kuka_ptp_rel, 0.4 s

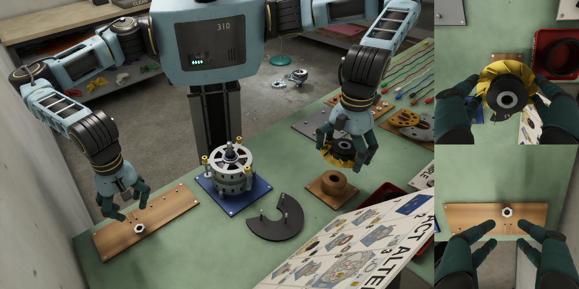R joints 80 57 -81 101 -96 91 -75, 483 -258 91, 0 0 -100, 49 -87 0, 34, tips 18 -25 131, 19 25 131, -19 25 131, -19 -25 131. L joints 119 58 -121 109 -78 80 75, 456 262 140, 0 0 -100, 87 49 0, 85, tips 19 51 132, 19 -51 132, -19 -50 132, -19 51 132. Torso joints 700. Base. Camera 917 -51 611, -76 3 -65, 11 99 -9

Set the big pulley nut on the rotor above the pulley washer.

R: PTP_REL {A1 -5.26, A2 -0.67, A3 -2.37, A4 -1.73, A5 -3.97, A6 -6.53, A7 1.44}
R: GRIP(34.6)
L: PTP_REL {A1 3.06, A2 -6.01, A3 4.92, A4 2.40, A5 5.57, A6 3.50, A7 8.15}
L: GRIP(70.4)
